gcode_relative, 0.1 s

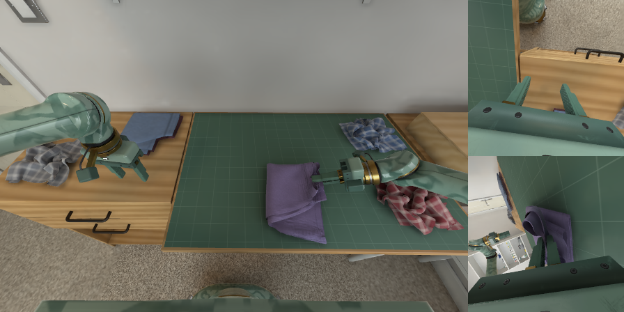R 442 -261 844, 13 86 -50, -6 -49 -87, 6. L 418 283 912, 0 -1 -100, 14 99 -1, 60. Base. Head 0 52. Camera 159 0 1324, 62 0 -78, 0 -100 0

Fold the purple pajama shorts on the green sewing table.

T1 G91 G1 X0.0 Y0.0 Z0.0 A0.0 B0.0 C0.0 S22.3
